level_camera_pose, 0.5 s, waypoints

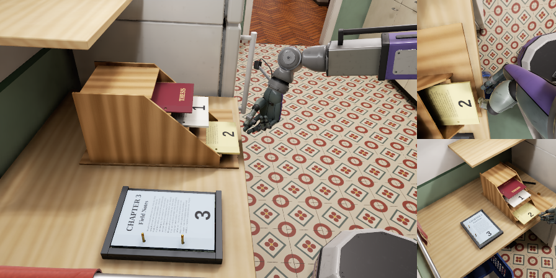R 144 526 740, -68 41 -61, 30 91 27, 17, tips 15 32 122, 24 64 123, 7 64 123, -9 31 78, -18 32 70. Base. Camera 576, 3 62 79, 100 -4 0
R536631435432541439530591527017t500500500i500500500m500500500r500500500l500500500 B500500500

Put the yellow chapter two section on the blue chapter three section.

R526633435432541439530591527017t500502500i500498500m499499500r500500499l500500501
